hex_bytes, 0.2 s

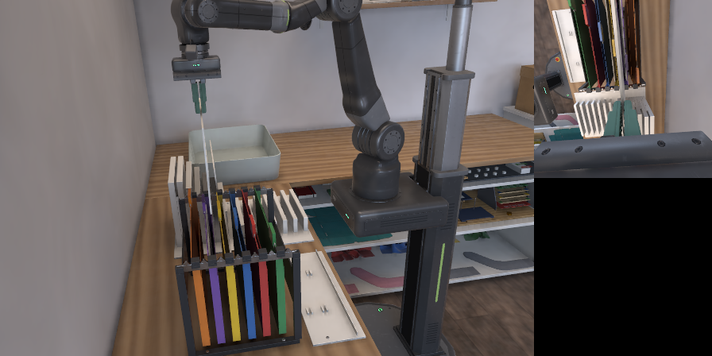R -175 256 1049, -1 100 0, -99 -1 -16, 4. Base. Camera 766, -2 40 92, 100 5 0

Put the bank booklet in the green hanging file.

99462D8017DC800802FFA800800800
